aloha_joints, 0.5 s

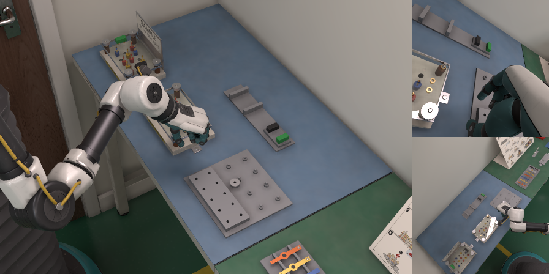R joints -9 29 112 0 -77 53, 387 -413 88, 0 1 -100, 75 -66 0, 20, tips 15 23 124, 15 73 126, 6 44 74, -10 40 66, -21 39 60. Torso joints 447. Base. Camera -387 -980 1145, 56 38 -74, 56 -83 -1
[-0.159, 0.499, 1.955, -0.004, -1.341, 0.920, 0.21, 0.015, 0.023, 0.124, 0.015, 0.073, 0.126, 0.006, 0.044, 0.074, -0.010, 0.040, 0.066, -0.021, 0.039, 0.060, 0.447, 0.000, 0.000, 0.000]

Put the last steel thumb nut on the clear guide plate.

[0.044, 0.569, 1.606, -0.071, -1.550, 1.422, 0.20, 0.015, 0.023, 0.124, 0.015, 0.071, 0.125, 0.006, 0.044, 0.075, -0.010, 0.040, 0.066, -0.021, 0.039, 0.059, 0.447, 0.000, 0.000, 0.000]
